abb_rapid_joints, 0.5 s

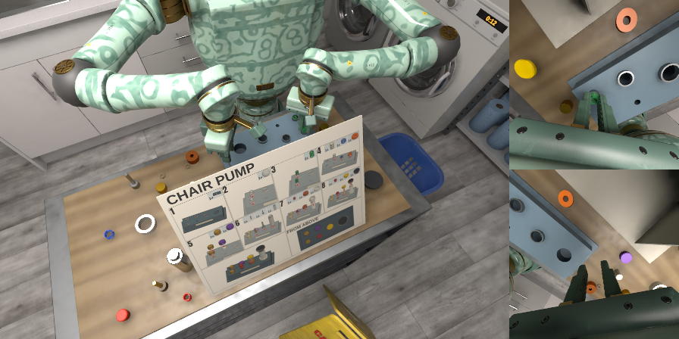R joints 95 41 -82 114 130 -119 45, 438 -163 151, 0 0 -100, 92 -40 0, 23. L joints 87 27 -88 121 118 -113 98, 361 66 84, -1 0 -100, -55 -84 0, 13. Torso joints 319. Base. Camera 817 -162 729, -48 8 -87, 22 98 -3
T_ROB_R: MoveAbsJ [94.7,41.3,-82.3,113.6,130.2,-118.5,45.4], vmax, fine, tool0;
T_ROB_R: g_MoveTo 23.4;
T_ROB_L: MoveAbsJ [87.4,26.6,-88.3,121.5,117.7,-112.7,98.2], vmax, fine, tool0;
T_ROB_L: g_MoveTo 12.6;
Set_torso [318.6];
Set_base [0.0,0.0,0.0];

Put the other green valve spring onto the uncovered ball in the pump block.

T_ROB_L: MoveAbsJ [86.8,26.6,-88.6,121.3,116.9,-112.5,97.9], vmax, fine, tool0;
T_ROB_L: g_MoveTo 10.5;
Set_base [-0.1,-0.1,0.0];
